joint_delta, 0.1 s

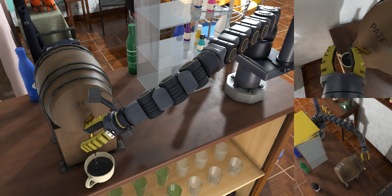R joints -39 27 9 3 -53 17 -113, 690 169 233, 75 -35 -56, -43 -90 0, 34. Camera 740 589 688, -33 -69 -65, -90 44 -1

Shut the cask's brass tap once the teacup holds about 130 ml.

R510502496497507501493498
